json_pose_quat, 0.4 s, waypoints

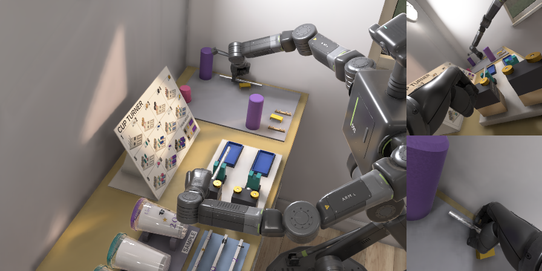R 346 -752 817, 0 1 -100, -39 -92 -1, 7, tips 18 31 106, 18 63 107, 6 44 74, -10 40 65, -21 39 59. L 536 36 917, -16 -52 -84, 18 82 -54, 0, tips 21 -44 80, 17 -50 125, 6 -43 75, -10 -40 67, -22 -39 60. Base. Camera 669 1136 2029, -8 -77 -63, -100 6 6
{"right": {"position": [0.346, -0.752, 0.817], "rotation": [0.004, -0.980, 0.197, -0.001], "gripper": 0.007, "thumb": [0.018, 0.031, 0.106], "index": [0.018, 0.063, 0.107], "middle": [0.006, 0.044, 0.074], "ring": [-0.010, 0.040, 0.065], "little": [-0.021, 0.039, 0.059]}, "left": {"position": [0.536, 0.036, 0.917], "rotation": [0.050, -0.109, -0.952, 0.280], "gripper": 0.000, "thumb": [0.021, -0.044, 0.080], "index": [0.017, -0.050, 0.125], "middle": [0.006, -0.043, 0.075], "ring": [-0.010, -0.040, 0.067], "little": [-0.022, -0.039, 0.060]}, "base": [0.000, 0.000, 0.000]}

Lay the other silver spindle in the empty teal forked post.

{"right": {"position": [0.346, -0.754, 0.803], "rotation": [0.002, -0.980, 0.197, -0.004], "gripper": 0.009, "thumb": [0.018, 0.029, 0.107], "index": [0.018, 0.064, 0.108], "middle": [0.006, 0.044, 0.075], "ring": [-0.010, 0.041, 0.066]}, "left": {"position": [0.534, 0.035, 0.903], "rotation": [0.052, -0.106, -0.956, 0.270], "index": [0.017, -0.052, 0.125], "little": [-0.023, -0.039, 0.061]}}
